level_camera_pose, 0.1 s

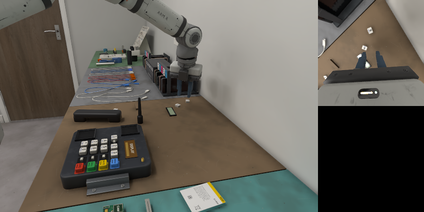R 100 270 746, 1 98 19, 93 6 -36, 28. Base. Camera 339, 0 40 92, 100 0 0
R525568436501598519593506464028 B500500500

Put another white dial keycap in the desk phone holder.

R529570447502597523598503480028
